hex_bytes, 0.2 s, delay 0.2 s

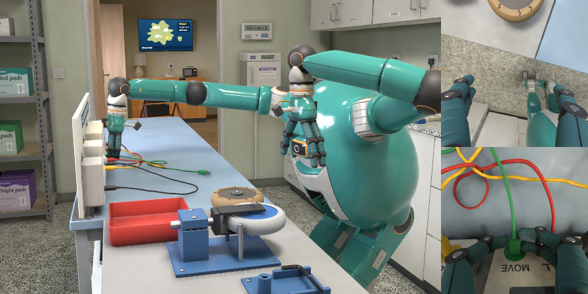R -361 347 1513, -14 99 -3, 25 1 -97, 14, tips 0 -16 130, 12 14 130, -12 15 131. L 196 256 1135, 0 100 0, -42 0 91, 126, tips 0 75 145, 12 -74 147, -12 -74 147. Base. Camera 1260, 0 20 98, 100 1 0

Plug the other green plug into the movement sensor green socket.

8078007D2800800800D8080080C7FF800800800800800800800800800800800800000800800800800800800800800800800800800
